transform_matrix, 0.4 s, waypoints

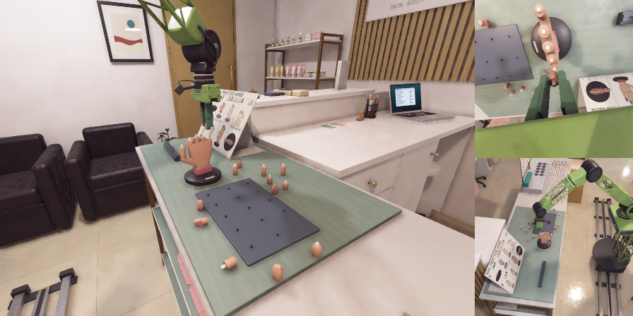R 923 258 191, 0 0 -100, 10 100 0, 17. Base. Camera 525 -340 362, 61 70 -37, 74 -67 -3
matrix: -0.995 0.098 -0.002 0.923 0.098 0.995 0.000 0.258 0.002 0.000 -1.000 0.191; gripper: 0.017
base: 0.000 0.000 0.000

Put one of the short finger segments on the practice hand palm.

matrix: -0.995 0.098 -0.002 0.924 0.098 0.995 0.001 0.259 0.002 0.001 -1.000 0.189; gripper: 0.000
